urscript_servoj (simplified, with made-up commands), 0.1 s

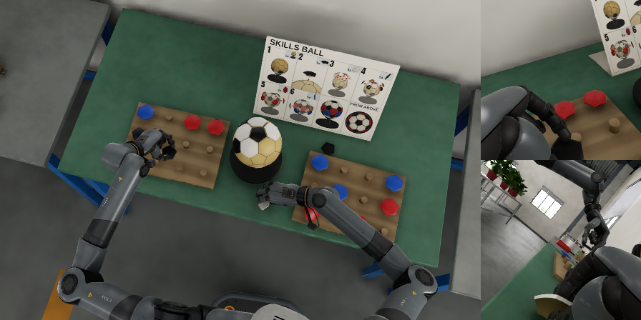R joints 39 44 -57 98 118 -34 -69, 498 49 803, 4 54 -84, 5 84 54, 0, tips 17 38 123, 24 54 124, 6 53 124, -14 43 56. L joints 10 67 -8 102 80 -55 19, 587 367 908, -2 -40 -91, -100 6 0, 12, tips 16 -27 123, 25 -65 125, 6 -45 63, -14 -42 56. Torso joints 626. Base. Camera 103 66 2334, 32 5 -95, 14 -99 0
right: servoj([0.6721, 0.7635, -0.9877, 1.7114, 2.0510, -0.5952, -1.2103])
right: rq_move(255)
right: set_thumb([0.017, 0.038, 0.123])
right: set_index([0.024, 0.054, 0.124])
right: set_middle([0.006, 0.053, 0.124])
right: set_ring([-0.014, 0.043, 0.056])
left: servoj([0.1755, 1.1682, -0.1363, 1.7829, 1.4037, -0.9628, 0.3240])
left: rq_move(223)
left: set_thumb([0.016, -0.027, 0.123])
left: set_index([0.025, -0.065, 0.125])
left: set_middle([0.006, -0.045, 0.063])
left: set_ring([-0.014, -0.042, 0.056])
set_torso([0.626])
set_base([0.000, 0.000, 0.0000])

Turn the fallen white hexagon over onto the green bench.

right: servoj([0.6698, 0.7715, -0.9809, 1.7162, 2.0549, -0.6009, -1.2103])
right: rq_move(253)
right: set_thumb([0.016, 0.037, 0.123])
right: set_index([0.024, 0.055, 0.124])
right: set_ring([-0.013, 0.043, 0.056])
left: rq_move(254)
left: set_thumb([0.018, -0.034, 0.121])
left: set_index([0.025, -0.058, 0.122])
left: set_middle([0.006, -0.045, 0.064])
left: set_ring([-0.013, -0.042, 0.057])
set_base([0.000, 0.000, 0.0005])
